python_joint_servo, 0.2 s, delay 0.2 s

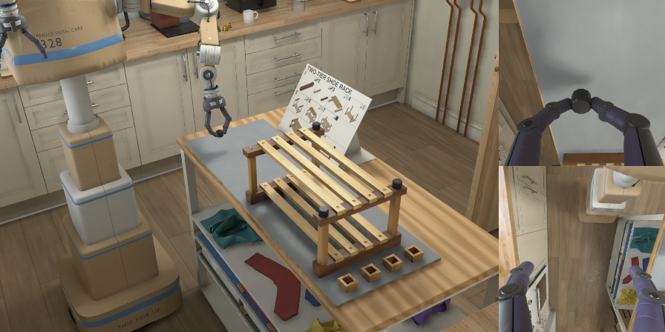R joints 144 28 -100 116 -84 50 87, 284 -199 526, 0 0 -100, 0 100 0, 126, tips 0 -74 146, 0 74 147. L joints 72 60 -111 91 -40 -16 26, 385 434 102, 24 0 -97, 1 100 0, 21, tips 0 18 145, 0 -19 146. Torso joints 749. Base. Camera 2153 -426 1161, -74 41 -53, 51 86 -5
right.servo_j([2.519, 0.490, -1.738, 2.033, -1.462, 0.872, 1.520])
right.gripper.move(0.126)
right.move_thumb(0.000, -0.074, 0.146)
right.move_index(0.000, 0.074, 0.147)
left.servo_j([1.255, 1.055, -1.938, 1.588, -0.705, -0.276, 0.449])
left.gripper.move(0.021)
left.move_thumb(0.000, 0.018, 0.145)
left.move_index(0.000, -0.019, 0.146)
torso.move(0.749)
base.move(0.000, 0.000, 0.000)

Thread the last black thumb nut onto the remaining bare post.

right.servo_j([2.519, 0.491, -1.740, 2.032, -1.462, 0.872, 1.518])
left.servo_j([1.255, 1.054, -1.938, 1.588, -0.706, -0.276, 0.450])
left.gripper.move(0.005)
left.move_thumb(0.000, 0.003, 0.139)
left.move_index(0.000, 0.003, 0.137)
base.move(0.059, -0.010, 0.053)
